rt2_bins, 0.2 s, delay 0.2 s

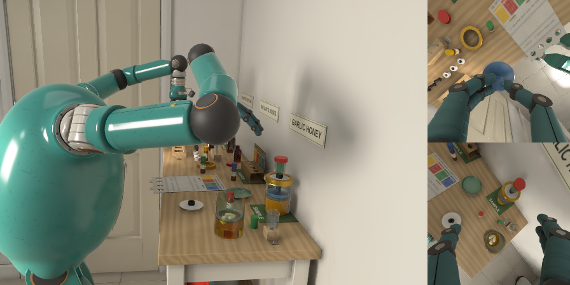R 414 -245 274, 49 0 -87, 54 -79 30, 126, tips 0 -75 145, 12 73 147, -12 73 147. L 451 281 225, 0 1 -100, -89 -45 0, 11, tips 0 15 145, 12 -13 146, -12 -13 146. Base. Camera -82 -1032 466, 47 85 -23, 88 -47 4

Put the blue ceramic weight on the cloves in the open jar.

0 128 128 128 128 128 128 0 128 128 128 128 128 128 128 128 128 128 129 136 128 128 128 255 128 128 128 128 128 128 128 128 128 128 128 128
